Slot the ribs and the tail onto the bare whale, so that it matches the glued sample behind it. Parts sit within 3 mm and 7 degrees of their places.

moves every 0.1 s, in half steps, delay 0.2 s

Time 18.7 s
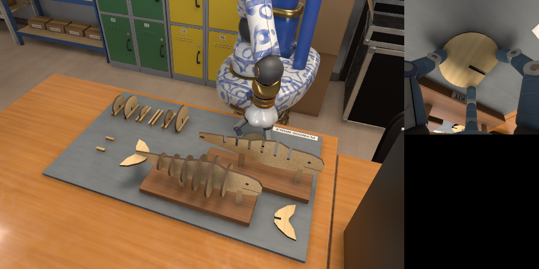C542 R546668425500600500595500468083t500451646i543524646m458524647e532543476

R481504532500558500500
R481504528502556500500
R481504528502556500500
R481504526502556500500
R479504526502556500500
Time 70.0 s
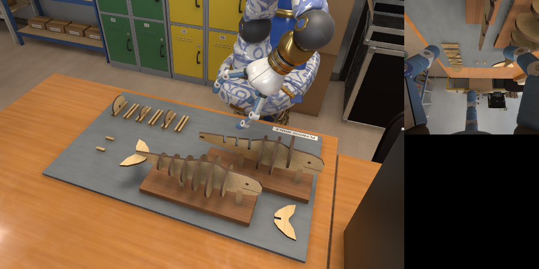C542 R522620410449584519431474432106t500439647i553531647m447530647e555542475

R410510560498502498500
R410514560
R410518560500500498500
R410520560500500498500
R411522557
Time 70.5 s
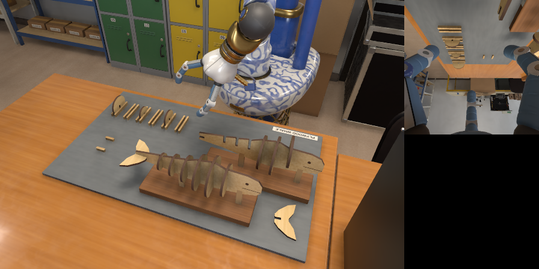C542 R498624426451585518430475433107t500438647i553531647m447530647e548537485

R412524559500500498500
R411526557500500498500
R411528557
R413530557498500498500
R413532557
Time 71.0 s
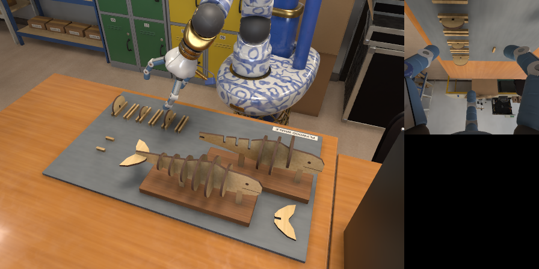C542 R474630441453586518430476433107t500438647i553531647m447530647e542536489

R414534559
R415534557500500498500
R415536557
R415538555
R419540553498500500500
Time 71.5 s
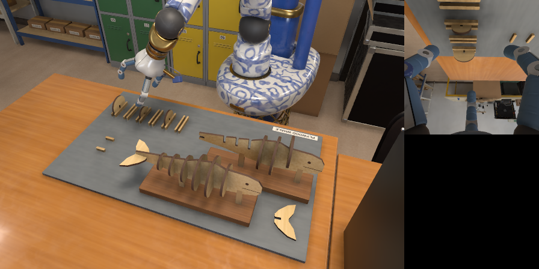C542 R451640456455588518429477434107t500438647i553531647m447530647e532539486

R430538545498500498500
R442536538
R455532529
R466528522
R479520514
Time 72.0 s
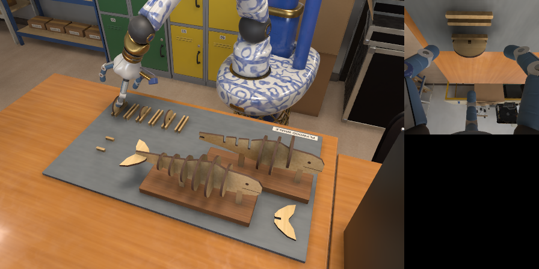C542 R434650467456588517429477434107t500438647i553531647m447530647e520544482

R491514507
R498508502500502500500
hold
hold
hold
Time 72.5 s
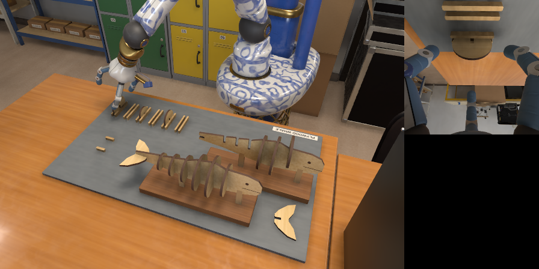C542 R431653469456588517428477434107t500438647i553531647m447530647e517546481

R496508502t500506500i497498500m505498500
R490520503498498498500
R484530504i497498500m505498500
R483534506500500498500i496498500m502498500
R486528503t500501500
R490518503t500498500i499500500m502499500
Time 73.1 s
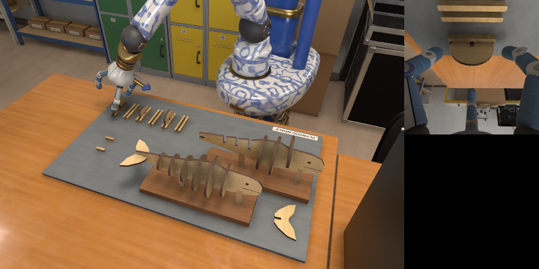C542 R428659470457589516428477434097t500444647i550529647m452528647e513549479

R496508502t500503500i494497500m508496500
Rt500501500i499499500m501500500
Rt500504500i495497500m504497500
Rt500499500i502501500m496502500
Rt500505500i492495500
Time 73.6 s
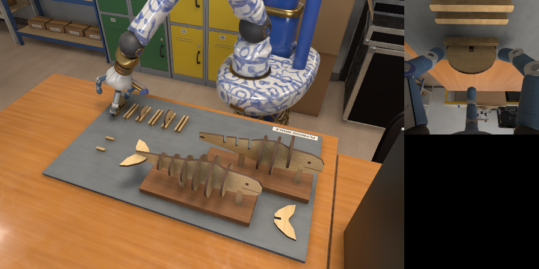C542 R427661470457589516428477434088t500446647i545526647m456525647e511551478

Rt500505500i492495500
Ri491495500
Rt500503500i492495499
Rt500505500i492494499
Rt500507500
Rt500509500
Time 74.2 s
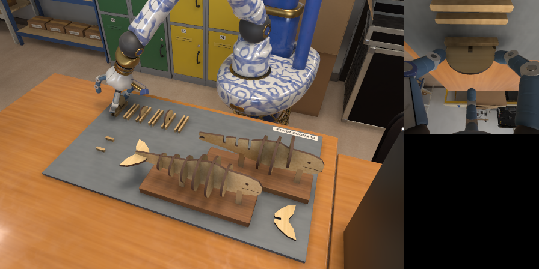C542 R427661470457589516428477434085t500449647i539523647m453527647e511551478

Rt500510499i493494499
Rt500511499
hold
hold
R500492500
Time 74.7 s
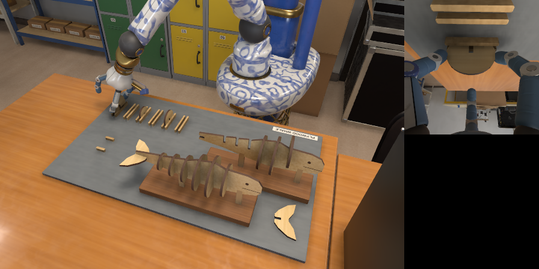C542 R427661470457589516428478434083t500452647i539525647m452527647e511551478

R500484500
R502472500
R506462495
R519454486
R536454474
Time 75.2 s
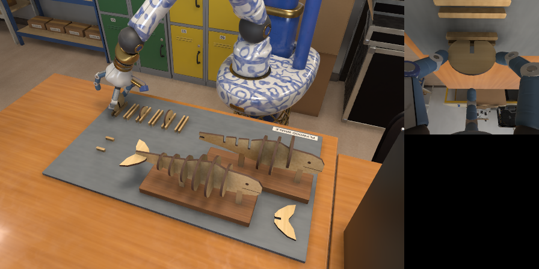C542 R428656470457589516428477434083t500453647i538526647m452527647e513548481

R554456462500500502500
R568456453
R575458444502500502500
R578460442
R584464439
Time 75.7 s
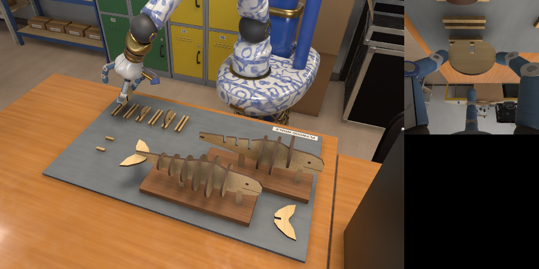C542 R442644460456588516429476434083t500453647i538526647m452527647e526542483

R584468441500502502500
R584470439
R584472439
R586472439502500500500
R586474439
